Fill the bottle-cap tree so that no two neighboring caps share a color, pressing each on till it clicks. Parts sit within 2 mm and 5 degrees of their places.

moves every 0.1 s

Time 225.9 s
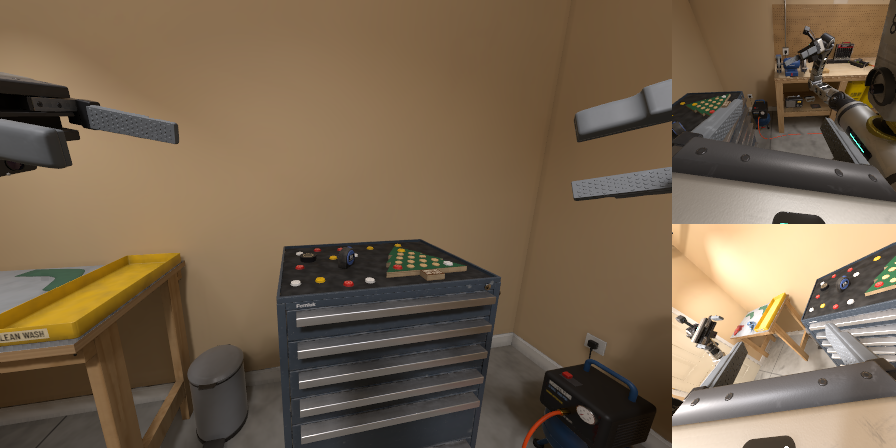C511 R553499302428522566568541560110e622552268 L459494296597518516511525404110e387549262 E486511

hold
R500498500 L500498500
R500493500e500493500 L500493500e500493500
R500485500e500486501 L500485500e500485500
R500479500e500479499 L500479500e500479501
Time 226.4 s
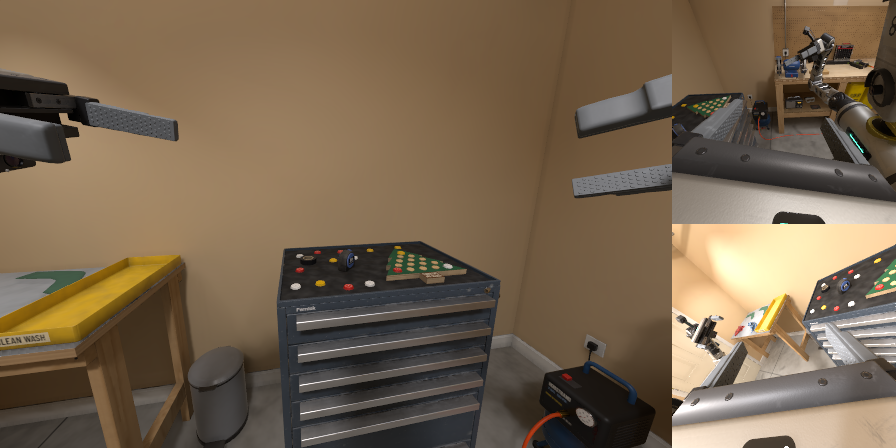C511 R553498302428522566568541560110e622553268 L459493296597518516511525404110e387549262 E486511

R500474500e502473496 L500474500e501475501
R500476500e501475498 L500476500e501476501
R500479500e500479500 L500479500e500480500
R500481500e500481501 L500481500e500481499
R500483500e500483500 L500483500e500483499
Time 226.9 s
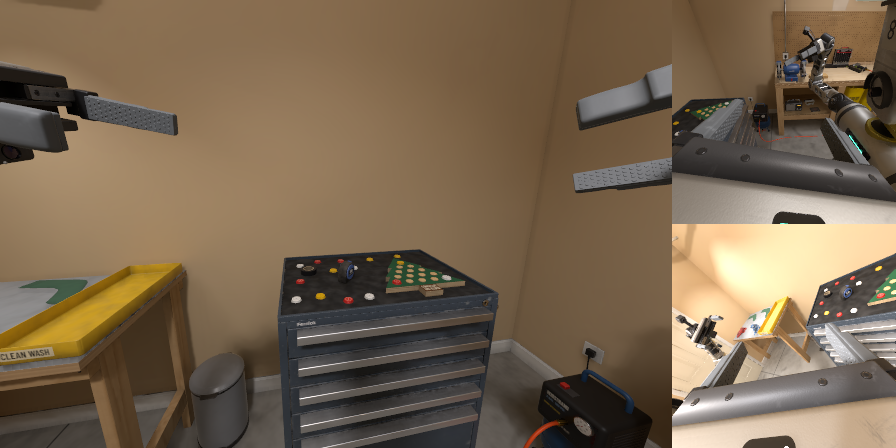C511 R553497302428522566568541560110e623551267 L459492296597518516511525404110e387548262 E486511

R500482500e500483500 L500483500e500483500
R500480500e500480500 L500480500e500480500
R500480500e500480501 L500480500e501480500
R500481500e500481500 L500481500e500481500
R500482500e500482500 L500482500e500482500
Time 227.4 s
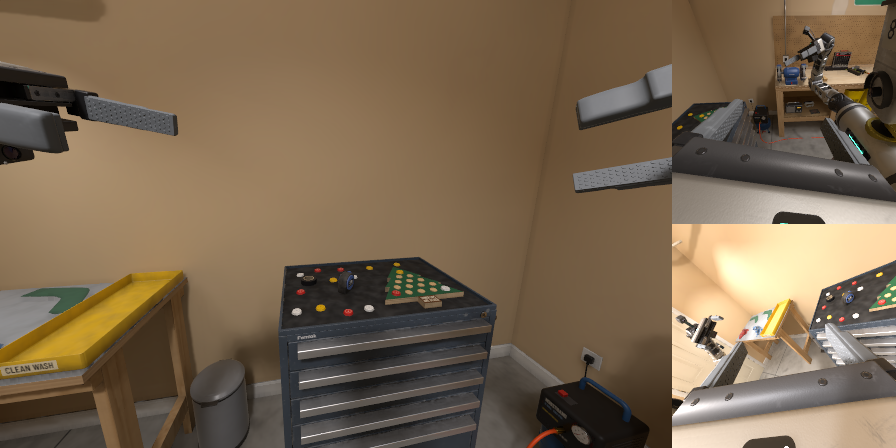C511 R553497302428522566568541560110e623551267 L459492296597518516511525404110e387548262 E486511

R500483500e500483500 L500483500e500483500
R500485500e499486501 L500485500e500485499
R500490500e498492505 L500490500e499490497
R500497500
hold
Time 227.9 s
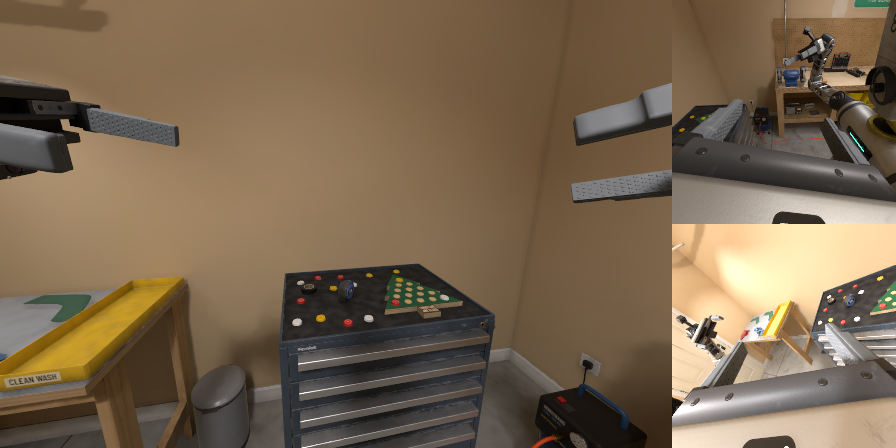C511 R553499302428522566568541560110e622553269 L459495296597518516511525404110e387549262 E486511

hold
hold
hold
B500500497
B500500486
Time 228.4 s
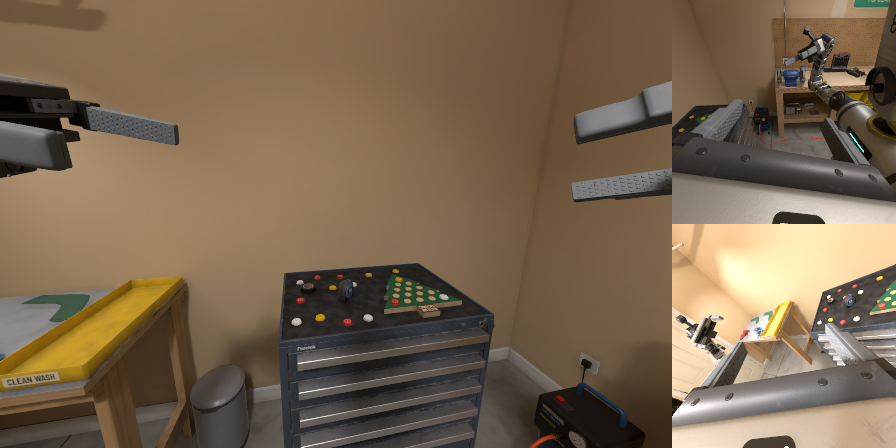C511 R553499302428522566568541560110e622553269 L459494296597518516511525404110e387549261 E486511

B500500469
R502500500 L502500500 B500500453
B500500442
B500500434
R500500499 B500500431
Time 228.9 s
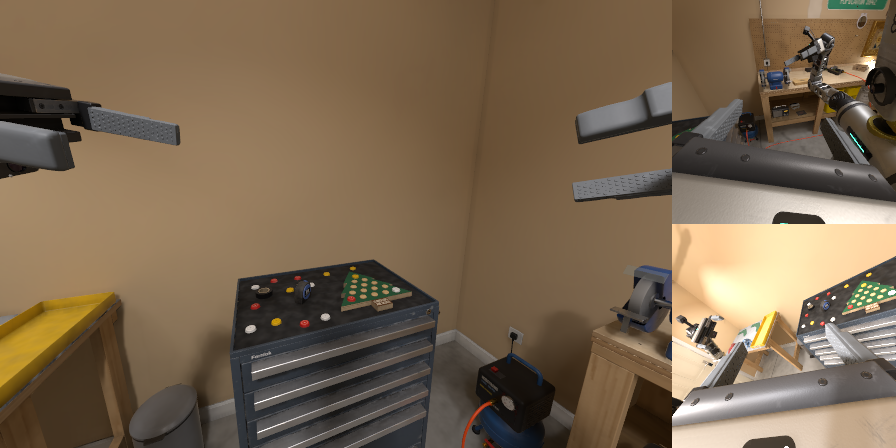C511 R553499302428522566568541560110e621553272 L460494296597518516511525404110e386549259 E486511

B500500434
B500500442
B500500453
B500500468
B500500485
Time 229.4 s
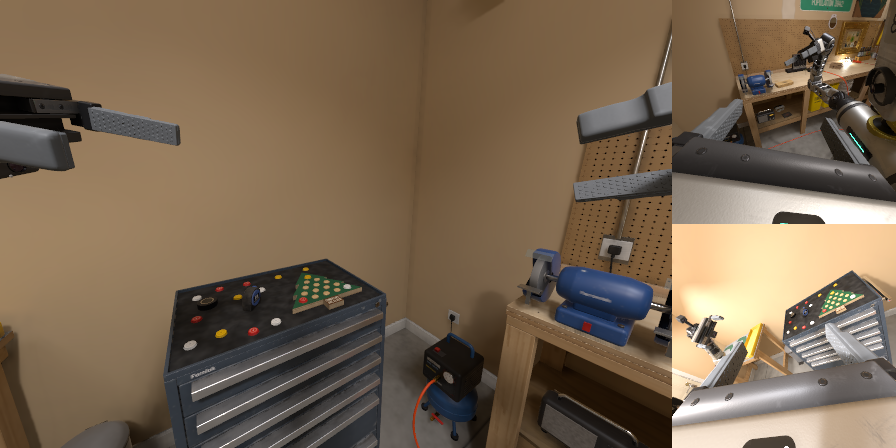C511 R553499302428522566568541560110e621553269 L460494296597518516511525404110e387549261 E486511

R498500501 L498500500 B504500497
B513500501
R499500502 B525500500
B536500500
B545500500
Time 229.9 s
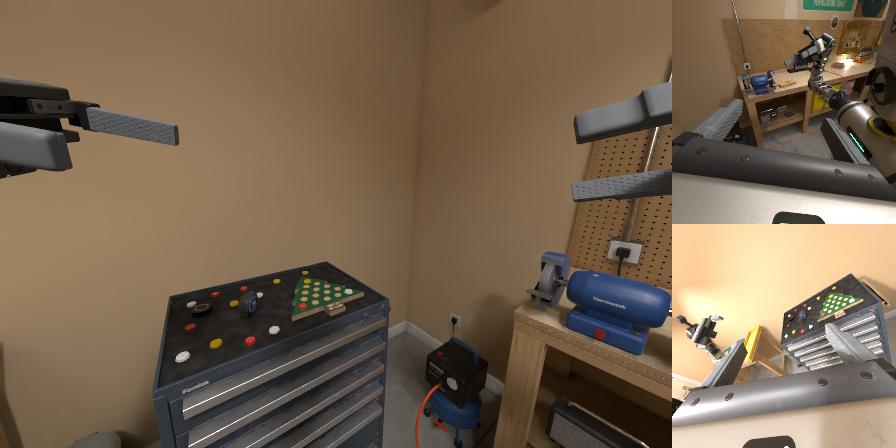C511 R553499302428522566568541560110e622553266 L459494296597518516511525404110e387549260 E486511

B553500500
B560500499
B564500499
B567500500
B567500500
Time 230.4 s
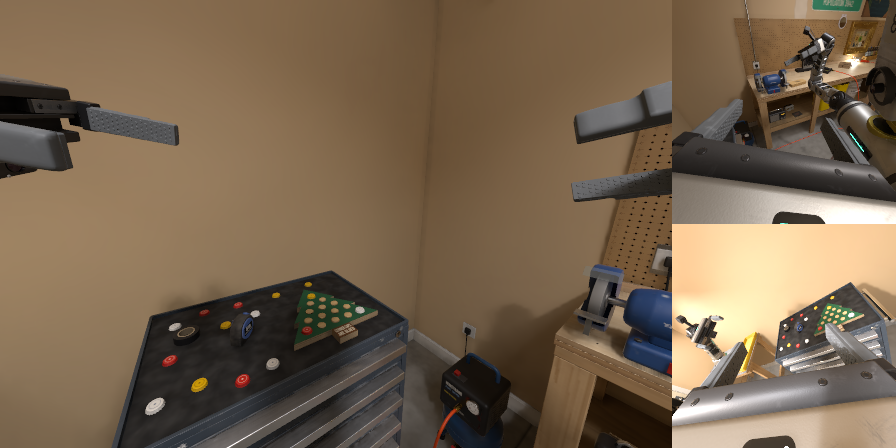C511 R553499302428522566568541560110e623553265 L459494296597518516511525404110e388549258 E486511

B566500500
B563500500
B559500500
B552500500
B544500500
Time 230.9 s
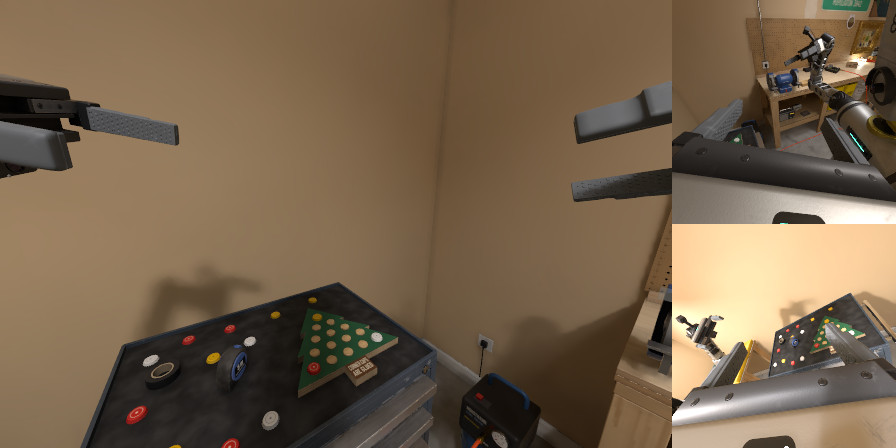C511 R553499302428522566568541560110e623553266 L459494296597518516511525404110e388549259 E486511

L501499498 B534500500
B524500500
B512500500
B503500502
B499500511
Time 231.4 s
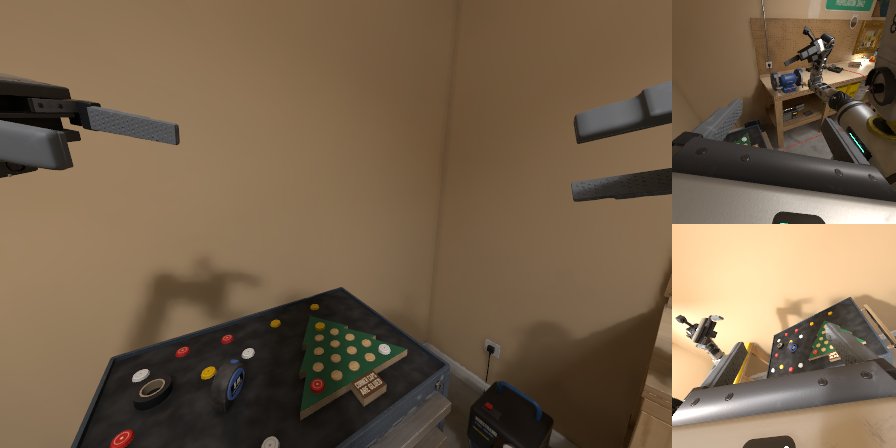C511 R553499302428522566568541560110e622553268 L459494296597518516511525404110e387549262 E486511

B500500523
B500500535
R498500502 L498501501 B501500546
B500500556
B500500565
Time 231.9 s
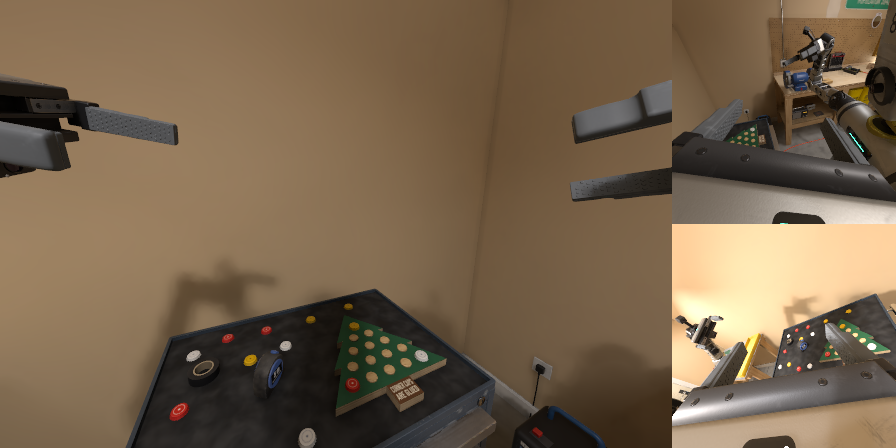C511 R552499303428522566568541560110e623552266 L459494296597518516511525404110e388549264 E486511

L499500500 B500500571
B501500576
B500500578
B500500579
B500500577
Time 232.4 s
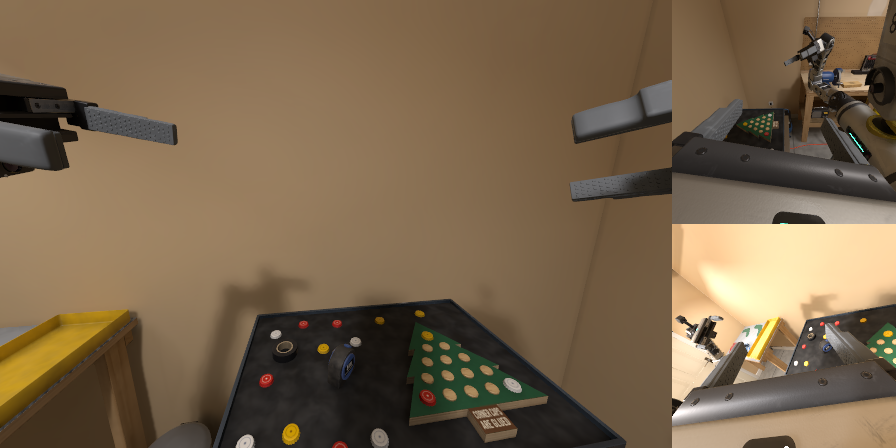C511 R552499303428522566568541560110e624552265 L459494296597518516511525404110e388549265 E486511

R500500500 B500500574
B500500568
B500500561
B500500553
L501500500 B500500543
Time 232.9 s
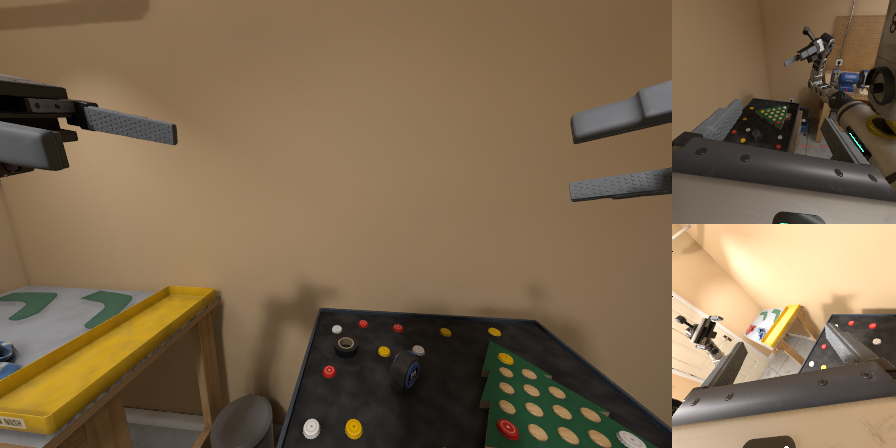C511 R552499303428522566568541560110e623552266 L459494296597518516511525404110e388549263 E486511

R501500499 B500500531
B500500519
hold
R501500500 L501500501
hold
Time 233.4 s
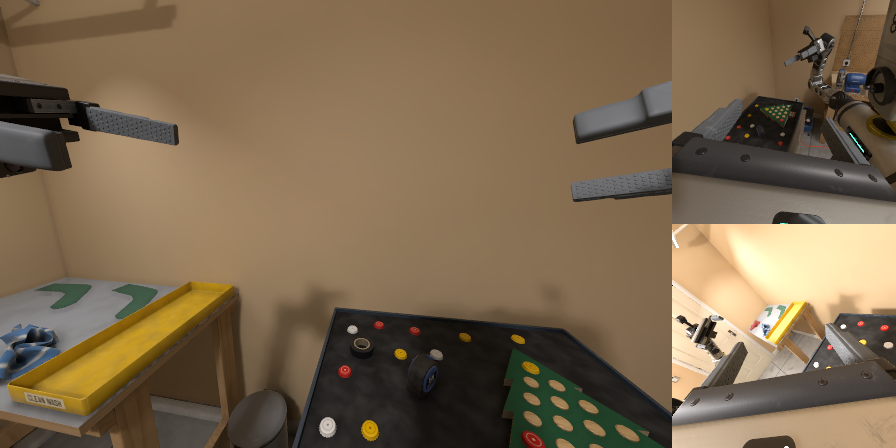C511 R553499302428522566568541560110e622553269 L459494296597518516511525404110e387549262 E486511

hold
hold
E497503
E479517
E449541
E419565
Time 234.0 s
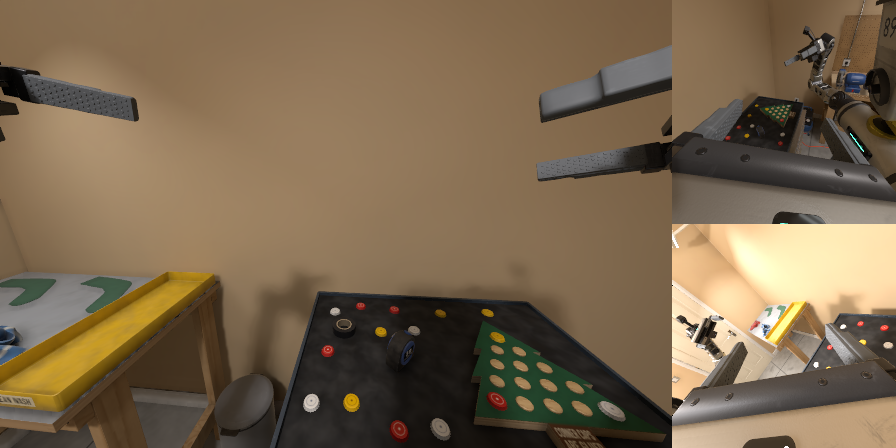C517 R543497308421522557561541568110e616550282 L451492291595518527522525406110e384547248 E480517

E403578
E410573
E437551
hold
hold
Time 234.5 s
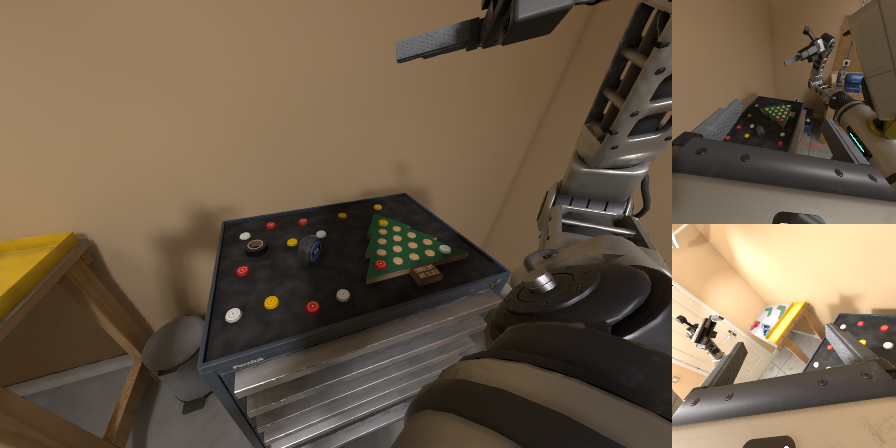C534 R511490319406522525532541585110e588543321 L431485270579518559555525420110e383540206 E458534

hold
hold
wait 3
R500500501
R499501503499500500500
R497504506498501499500
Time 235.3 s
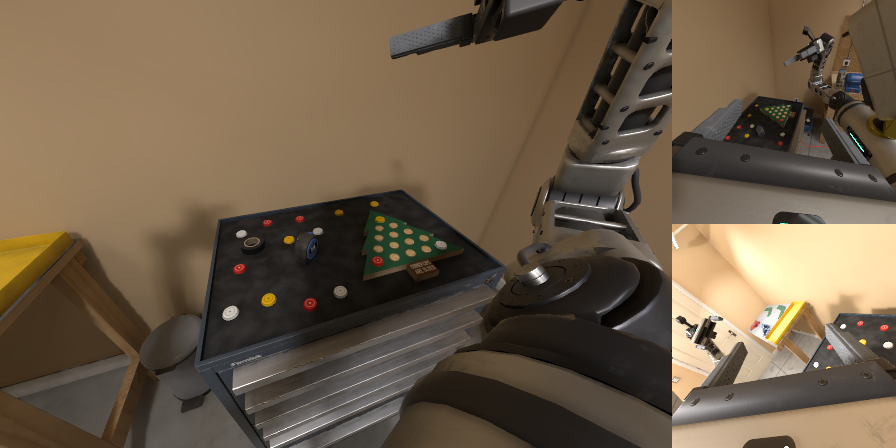C534 R510490320406522524532542585110e587543322 L431485269578518560555525421110e383540205 E458534

R496506510497501499500
R494508513496501499500e494505504
R492511517494501498500e490506507
R490514519494502497500e490506507
R487516521493502496500e492506506
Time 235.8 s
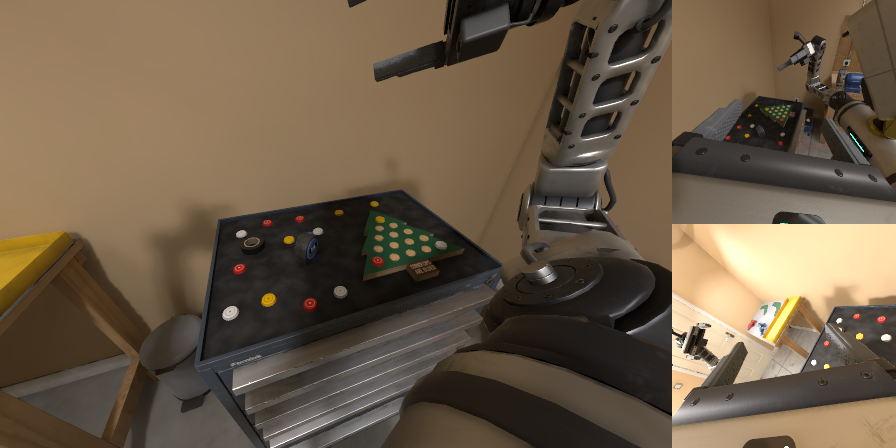C534 R506495328407528524536548580110e584546325 L431485269578518560555525421110e384540205 E458534

R484519523492502496500e489507507
R482523523492502495500e486508508
R479526523492502493500e486508509
R477529522492502492500e485507509
R474532520493501491500e481506510
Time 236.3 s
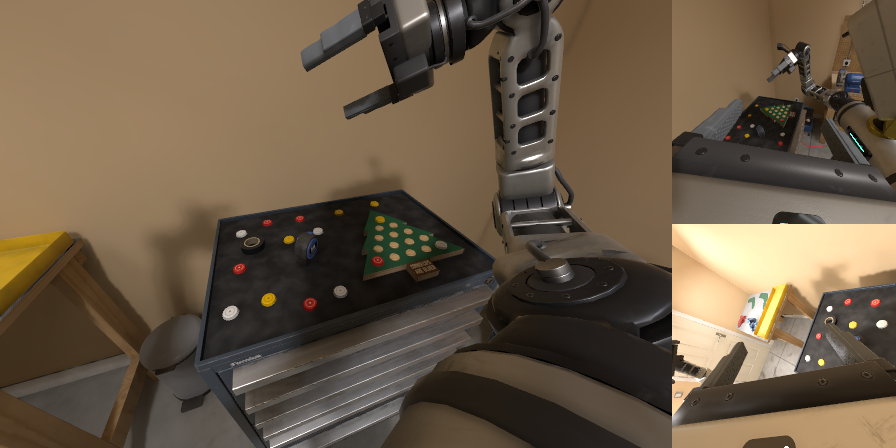C534 R495509340412543522544555571110e577549329 L431485269578518560555525421110e383540205 E458534

R472534517494501490500e480506510
R470536514494501489500e479504510
R470538511495501488500e480503509
R470539509496500487500
R470539506498500486500
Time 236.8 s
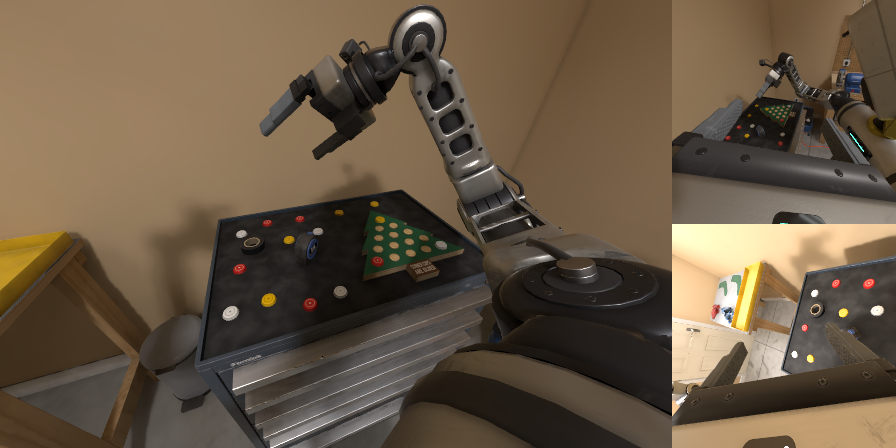C534 R478529347424563517556550566110e566552334 L431485269578518560555525421110e383540205 E458534

R471538504499500486500e475499509
R473537502501499486500e478497507
R476536500502499485500e479496507
R478535499503500486500e479495506
R481532499504500486500e480496505
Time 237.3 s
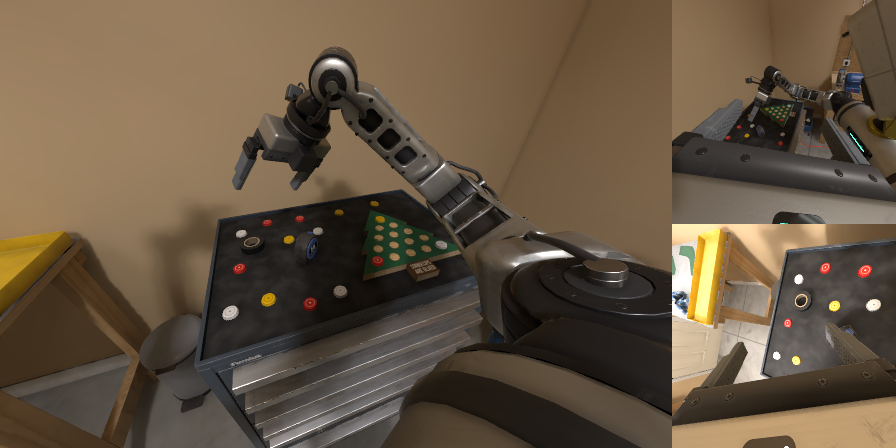C534 R465549347443580519567531567110e553550338 L431485269578518560555525421110e384540205 E458534

R484529499505499487500e480495504
R487526499506499488500e484493504
R490523499506500489500e484494503
R492519500505500490500e486495502
R493517500505499492500e490493502
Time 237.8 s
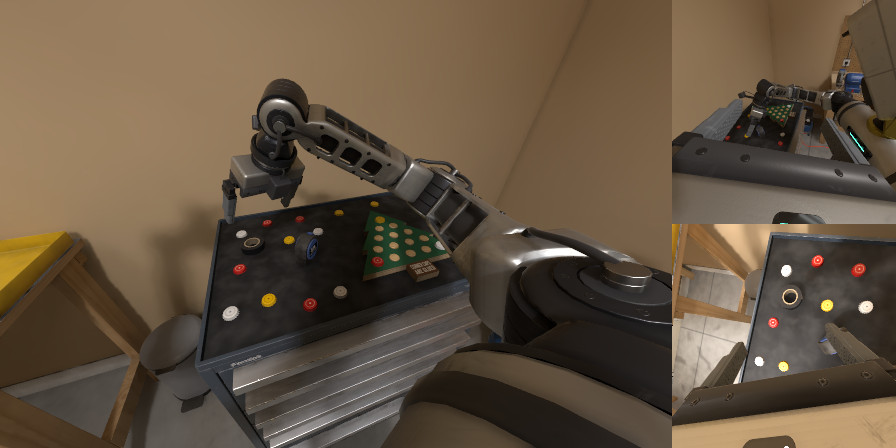C534 R459562347461588527571509570110e544548340 L431485269578518560555525420110e384540205 E458534

R495513501505500493500
R497510501504500494500
R498506501502500496500
R499504500501500498500e498498500
Re500498500
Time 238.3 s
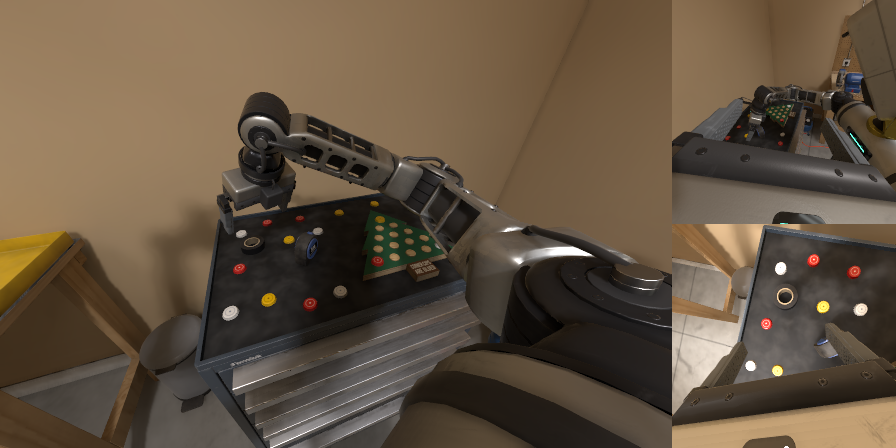C534 R457566347468589532571500571110e540546340 L431485269578518560555525420110e384540205 E458534

hold
hold
hold
R494506500500501499460
R487513500499502498460
R478522501497503498460
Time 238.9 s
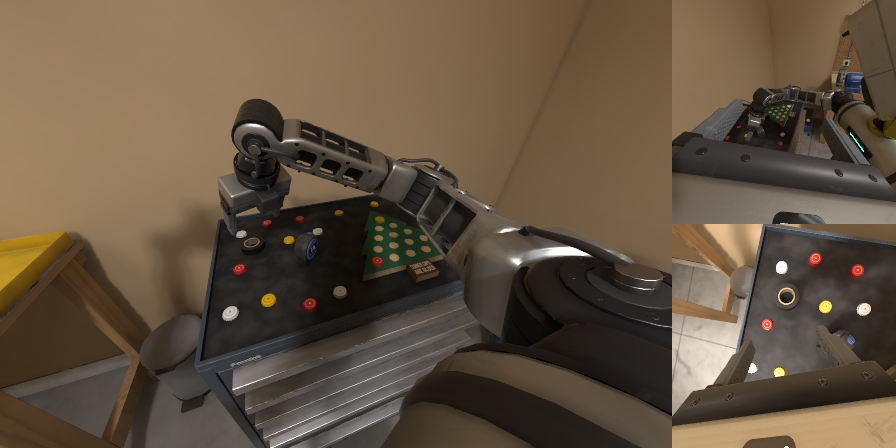C534 R455568347470590532572500569071e537547340 L431485269578518560555525421110e383540205 E458534

R472528501496504497474
R468534500496504497500
R467536500497505497500
R476534500498504498500
R487530500499502499500
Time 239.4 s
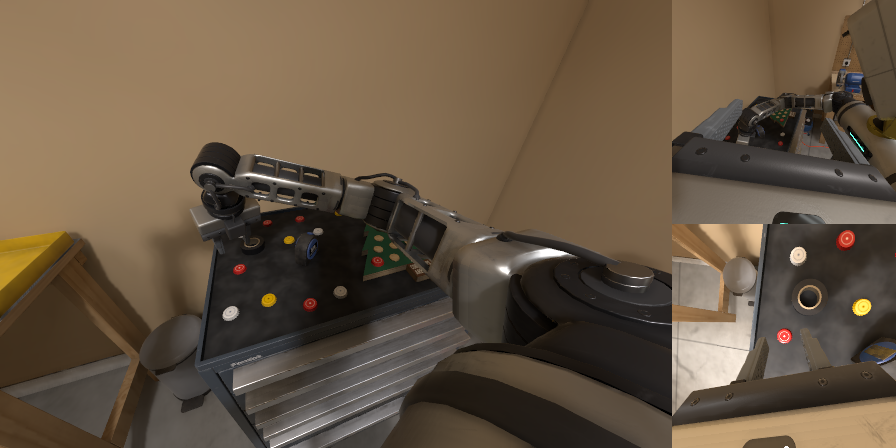C534 R440585348477593528577500564045e522553337 L431485269578518560555525421110e384540205 E458534

R495522500
R499513500500500500500
R500506500
hold
hold
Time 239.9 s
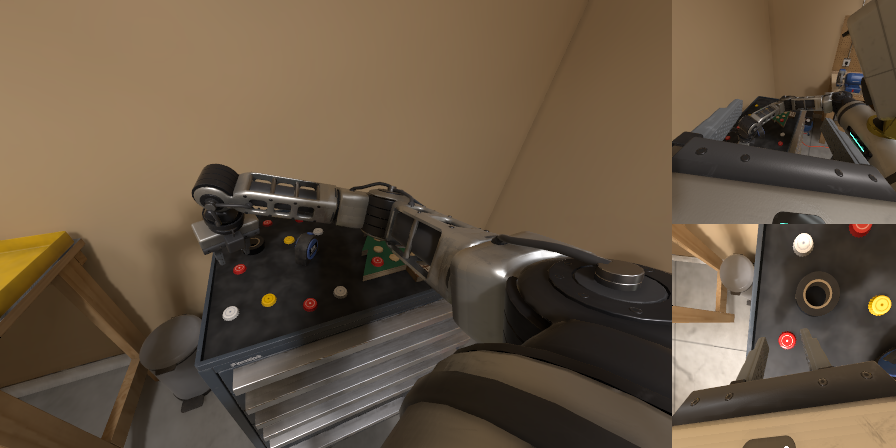C534 R438592348478593528577500563045e521555336 L431485269578518560555525421110e383540205 E458534

hold
R500510500
R501519500
R501521500499500500500
R500516500
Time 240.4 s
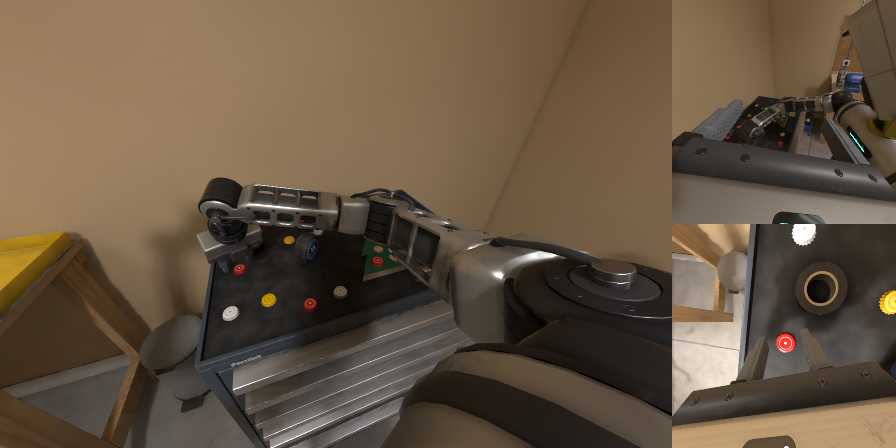C534 R439599348478594527577500563045e522558335 L431485269578518560555525421110e383540205 E458534

R500513500500500500500
R500511500
R500507500
hold
hold
R500503500
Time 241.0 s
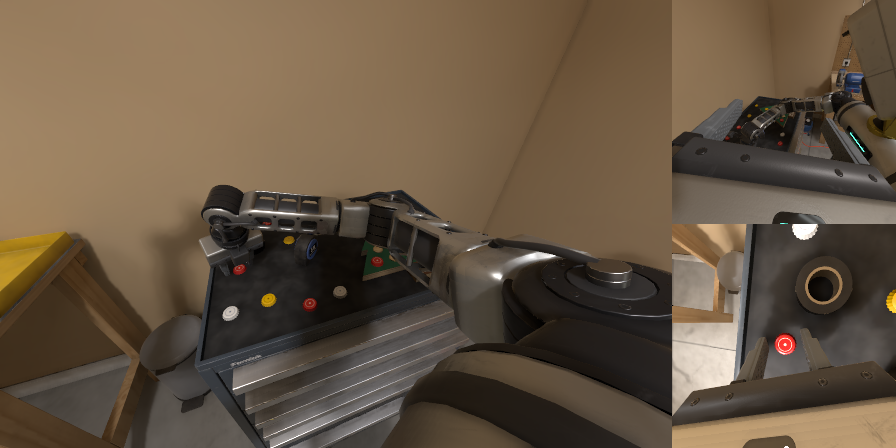C534 R438601348477593528577500563045e522559335 L431485269578518560555525421110e383540205 E458534

R500499501
hold
hold
hold
R500499500500500500460
R499499500500500500460
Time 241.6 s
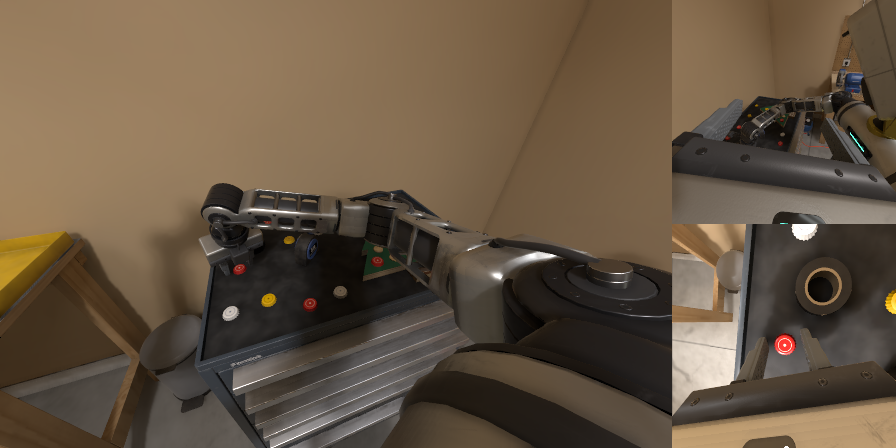C534 R439601348478594527577500563033e522559335 L431485269578518560555525421110e383540205 E458534

R500499500500500500466
R500500500
R500499500
R500491500
R501480500
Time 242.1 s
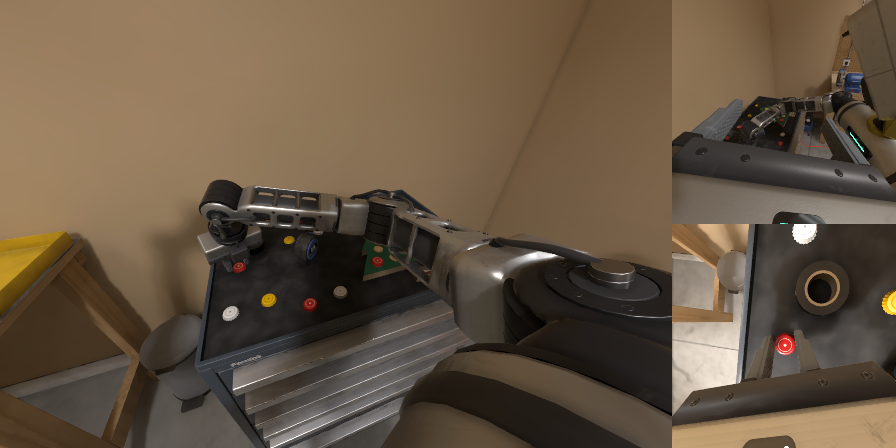C534 R439598348478594527577500563029e522558335 L431485269578518560555525421110e384540205 E458534

R506469502500501500500
R513462505500503500500
R526464511500505500500
R539471516500507500500
R548481520500509500500
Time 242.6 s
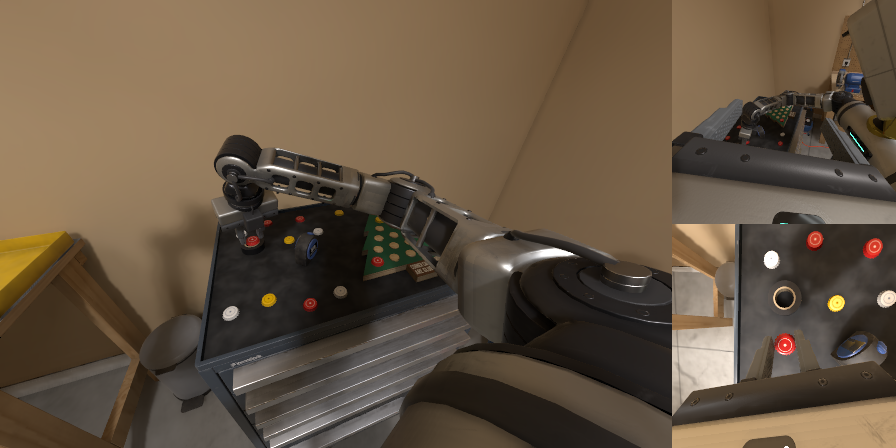C534 R452581353479593529582500557029e530551339 L431485269578518560555525420110e384540205 E458534

R551488521500510499500
R551493521499510499500
R551495521500510500500
R552497521500510500500
R553498521500510500500
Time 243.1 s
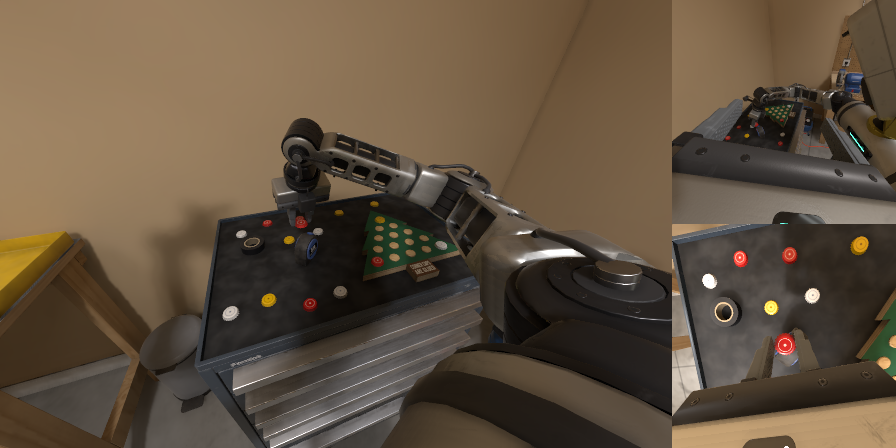C534 R479577365485593533592500540029e553548338 L431485269578518560555525420110e383540205 E458534

R552500521500510499500
R552500521500510499500
R552501521500510500500
R552502521500510500500
R552505521500510500500
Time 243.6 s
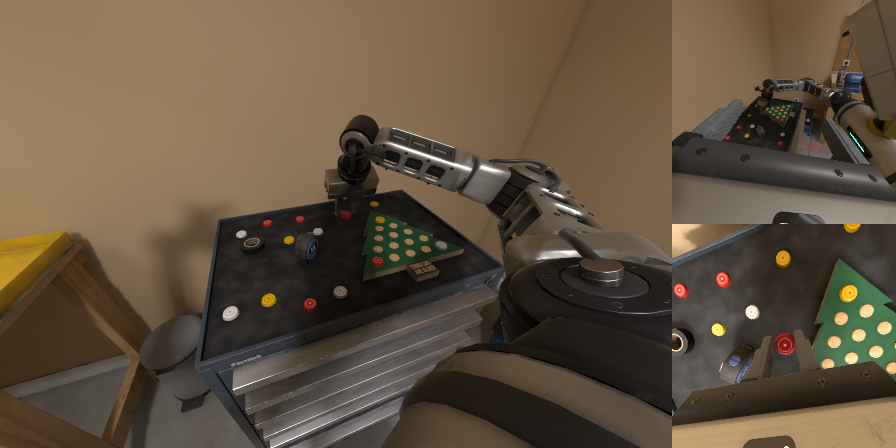C534 R507578376492594534597500523029e575543331 L431485269578518560555525421110e383540205 E458534

R552508521500510500500
R550513520500510500500
R545519518500509500500
R531526512500506499500
R516528506
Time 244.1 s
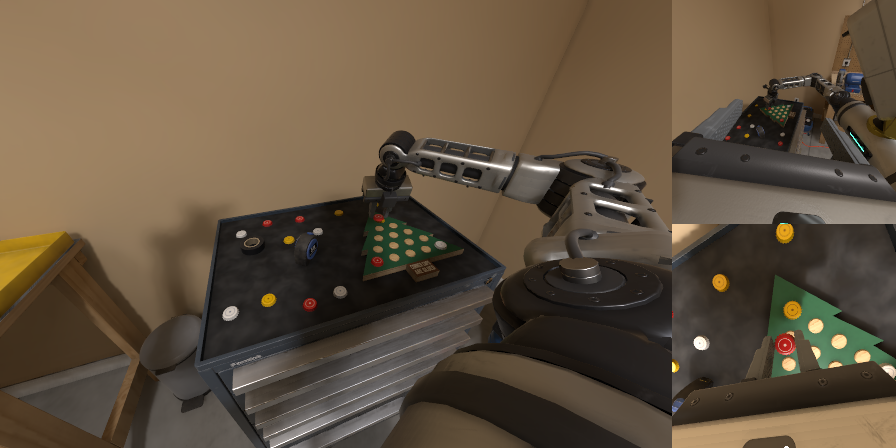C534 R529588385497594535600500508029e588538322 L431485269578518560555525421110e383540205 E458534

R506523502500501500500
R502514501
R500507500
hold
hold
hold
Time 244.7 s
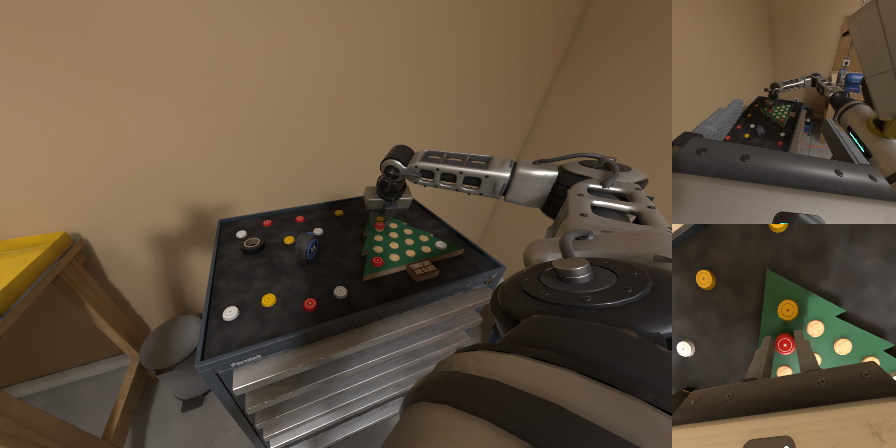C534 R530594385497594535600500508029e589538322 L431485269578518560555525421110e384540205 E458534

R500502500
R500506501
R500508501
R500507500
R500504500
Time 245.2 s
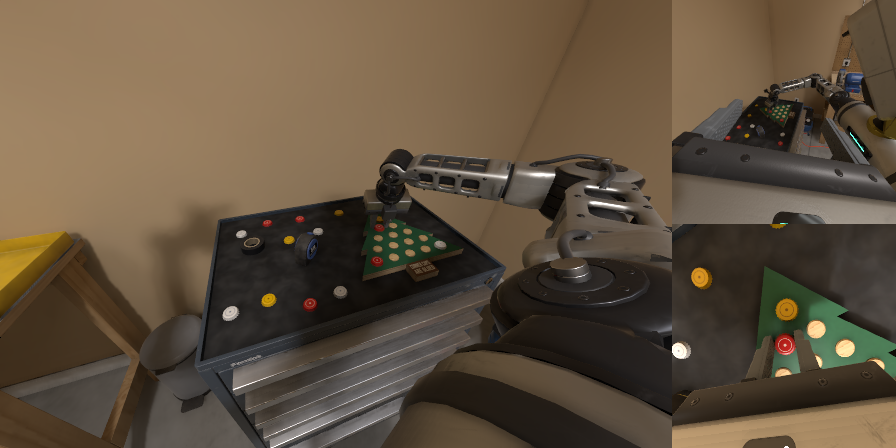C534 R530596385497594535600500508029e588538322 L431485269578518560555525421110e383540205 E458534

hold
hold
R500508499
R500512499
R500516499
R500518499
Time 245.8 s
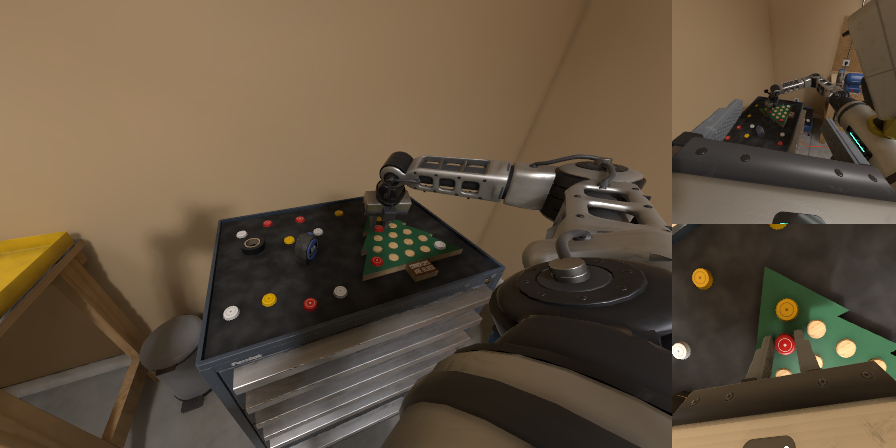C534 R530596386497593537600500508029e588538322 L431485269578518560555525421110e384540205 E458534

R501509499
R501500499
R500498499
hold
hold
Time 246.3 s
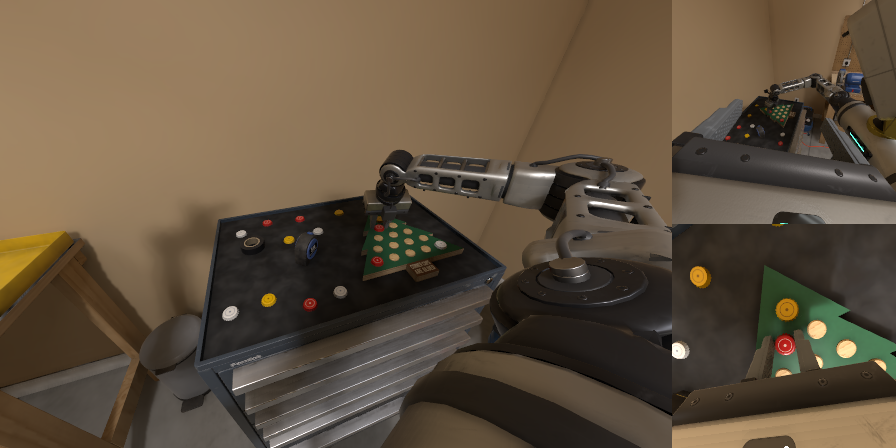C534 R530596385497594535600500508029e588538322 L431485269578518560555525421110e383540205 E458534

hold
R501498500500500500510
R500498500500500500508
hold
hold
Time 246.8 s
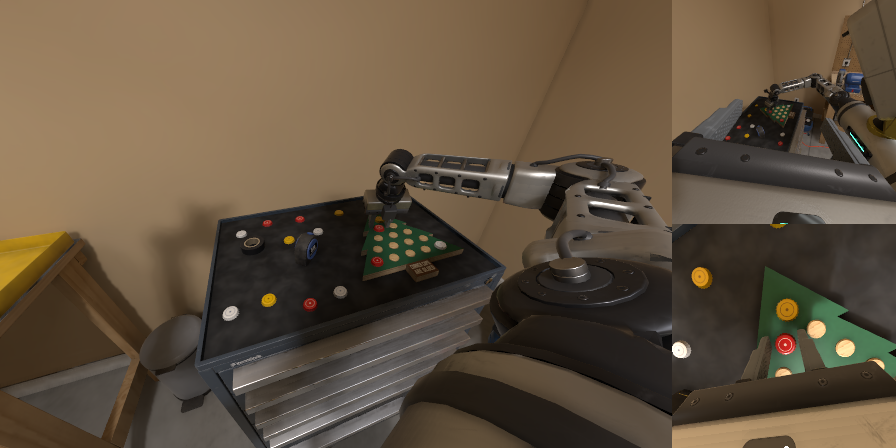C534 R530596385497594535600500508037e588538322 L431485269578518560555525421110e384540205 E458534

R500499500
R499492500
R496484500
R484481501499499500500
R469482502499497499500
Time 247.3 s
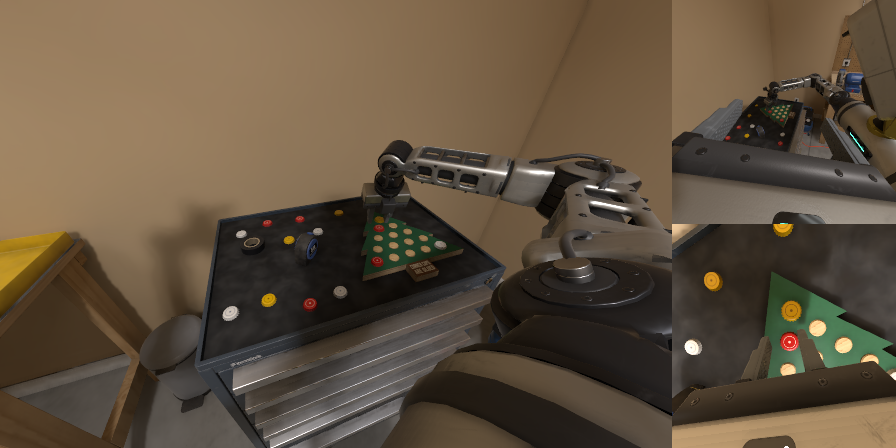C534 R527590385497594535600500508037e587539323 L431485269578518560555525421110e383540205 E458534

R457488502498496499500e469516522
R451494502498496500500e463515523
R449497503498496500500e458515522
R449501503498495499500e455513520
R449504503498495500500
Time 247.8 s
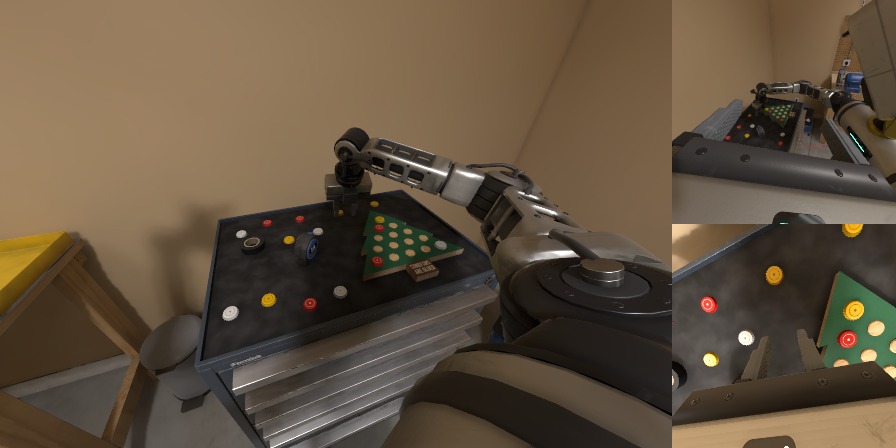C534 R502587387495595531599500516037e566547335 L431485269578518560555525421110e383540205 E458534

R451507502499496500500
R462513501499497500500
R476518501
R489517501500499500500
R497513500
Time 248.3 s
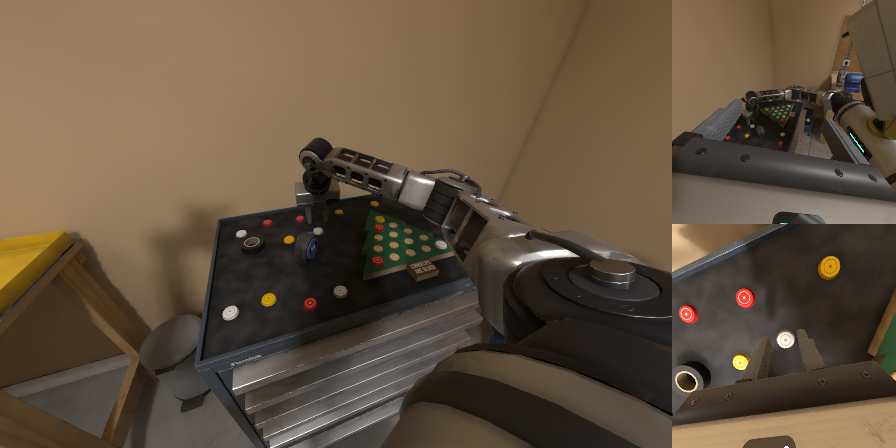C534 R485593387494596529598500521037e551551338 L431484269578518560555525421110e384540205 E458534

hold
hold
R500500500
hold
R500501500500500500511
R500508501
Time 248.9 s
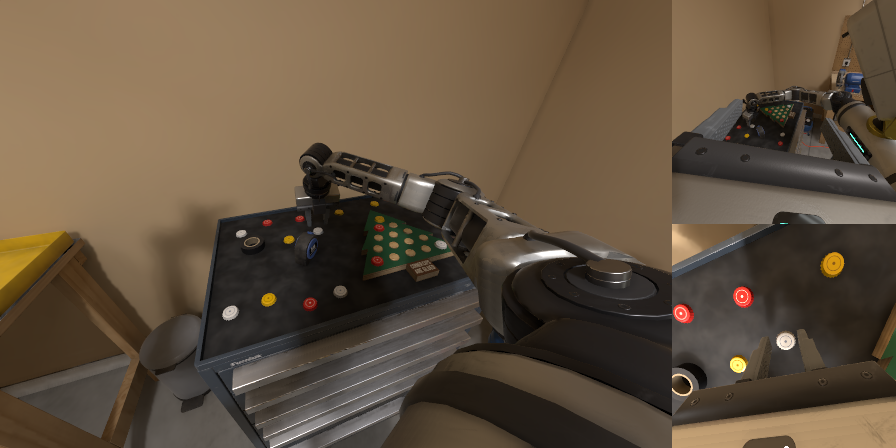C534 R485595387494596529598500521037e551552338 L431484269578518560555525421110e383540205 E458534

R500515501
R500514500
R500509500
hold
hold
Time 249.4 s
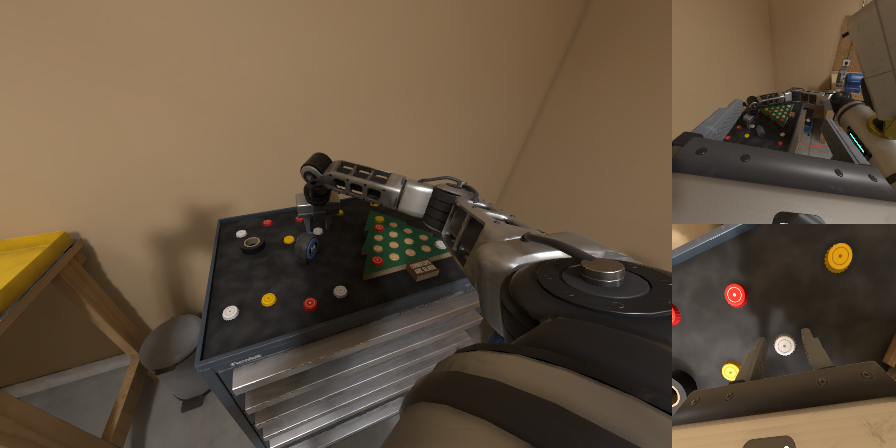C534 R485600387494596529598500521048e551554338 L431485269578518560555525421110e384540205 E458534

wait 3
R500500500500500500460
R500500500500500500460
R500500500500500500460
R500500500500500500490
R500496500500500500490
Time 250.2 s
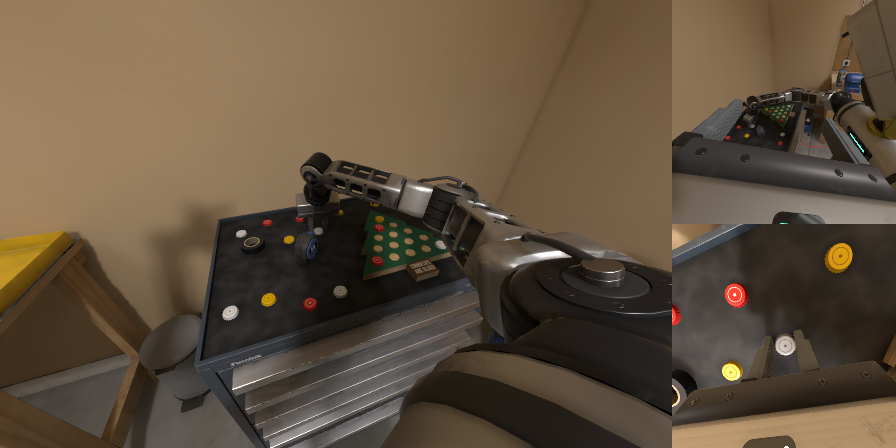C534 R485600387494596529598500521028e551554338 L431485269578518560555525421110e383540205 E458534

R500487500500500500490
R506478500500501500500
R517472501500502500500
R531474501499504500500
R543481502499505500500
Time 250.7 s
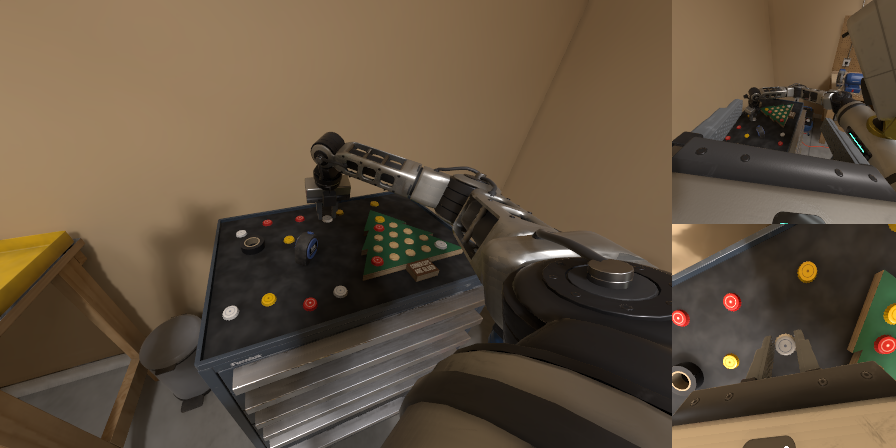C534 R494589388495596529598500517028e557549337 L431485269578518560555525421110e384540205 E458534

R550490502500506500500
R553495501500506500500
R553498501500506500500
R553499502500506500500
R553501502500506500500
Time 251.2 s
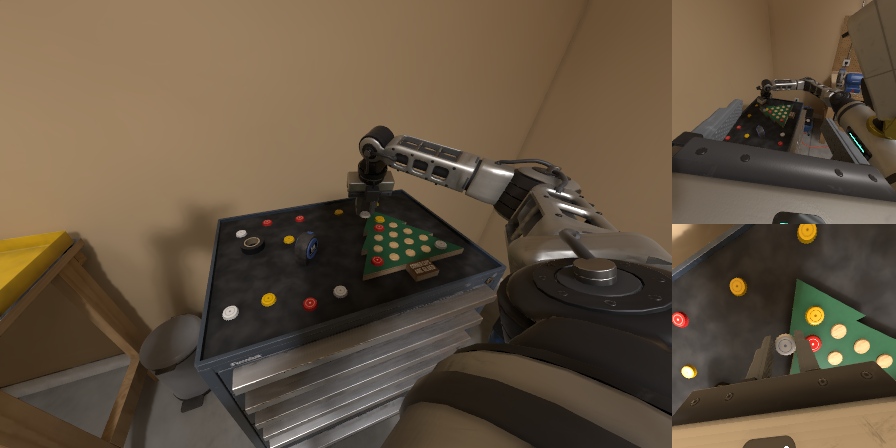C534 R522586389498596529600500506028e578543329 L431484269578518560555525420110e384540205 E458534

R553503502500507500500
R546507501500506500500
R535512501499504500500
R522513501500503500500
R510512501
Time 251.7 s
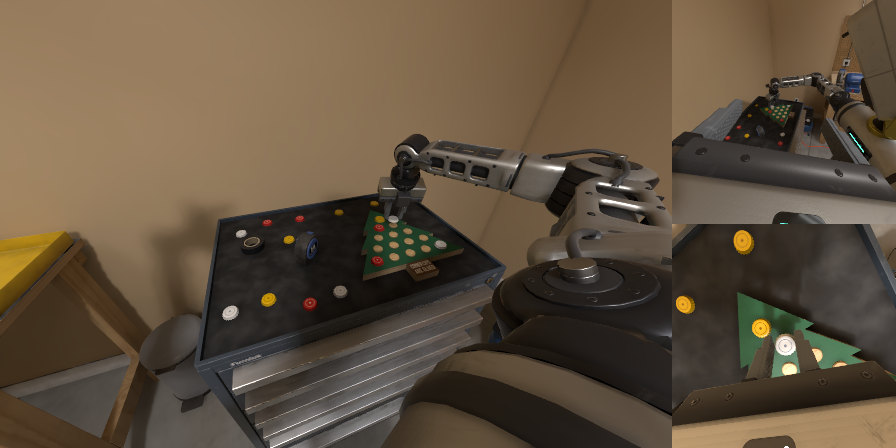C534 R541591390500596529600500498028e590536321 L431485269578518560555525420110e383540205 E458534

R503509500
hold
hold
hold
R500503500
R500506500
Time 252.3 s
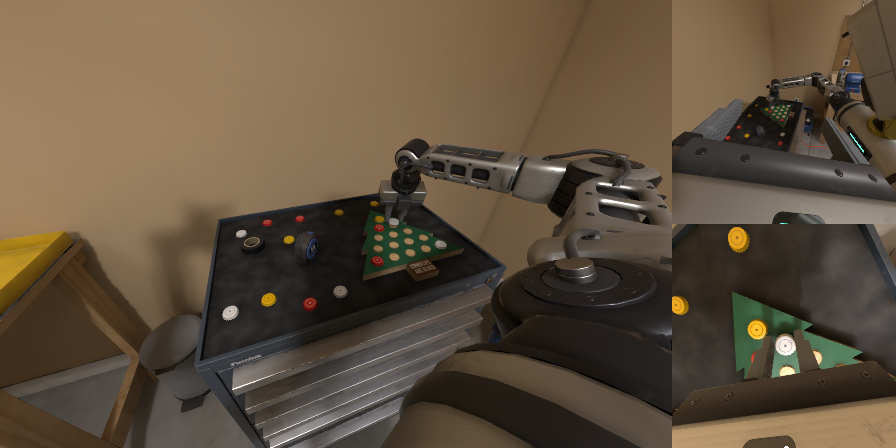C534 R541593390500596530600500498028e590536320 L431484269578518560555525421110e383540205 E458534

R500508500
R500507500
hold
R500502500
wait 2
R500508500
